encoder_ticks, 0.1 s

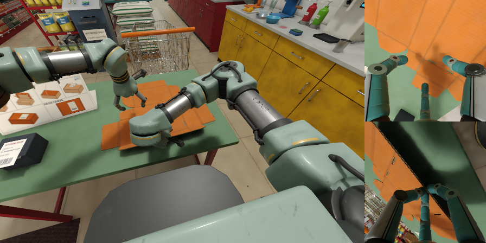R joints 87 8 -104 120 -165 126 137, 435 -24 47, 45 -19 -87, -29 89 -35, 0, tips 0 -5 144, 11 5 146, -5 3 146. L joints 102 20 -105 85 -116 88 -80, 600 85 126, 23 0 -97, -48 -87 -11, 81, tips 0 49 147, 42 -24 146, -42 -25 146. Torso joints 314. Base. Camera 100 -19 543, 62 -16 -77, -25 -97 0
3037,2142,867,3416,174,3480,3605,0,0,-5,144,11,5,146,-5,3,146,3204,2276,849,3013,729,3046,1134,81,0,49,147,42,-24,146,-42,-25,146,314,0,0,2048

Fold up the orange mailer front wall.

3030,2125,869,3408,177,3486,3612,33,0,18,128,-21,-12,119,26,-15,116,3204,2276,849,3013,729,3046,1133,81,0,48,146,42,-24,146,-42,-25,146,313,4,-8,2051
